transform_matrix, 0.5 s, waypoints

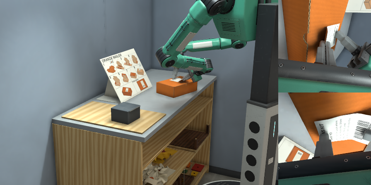R 597 -22 91, -3 38 -92, -100 -7 0, 0. L 505 -32 97, 82 6 -57, 57 3 82, 0. Base. Camera -1119 1672 730, 74 -60 -30, -63 -78 0
right matrix: 0.065 -0.997 -0.028 0.597 -0.922 -0.071 0.381 -0.022 -0.382 0.001 -0.924 0.091; gripper: 0.000
left matrix: -0.062 0.566 0.822 0.505 0.998 0.027 0.056 -0.032 0.009 0.824 -0.567 0.097; gripper: 0.000
base: 0.000 0.000 0.000

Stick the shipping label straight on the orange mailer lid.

right matrix: 0.064 -0.998 -0.028 0.597 -0.922 -0.070 0.381 -0.023 -0.382 0.001 -0.924 0.083
left matrix: -0.062 0.573 0.817 0.463 0.998 0.028 0.056 -0.035 0.009 0.819 -0.574 0.104; gripper: 0.012
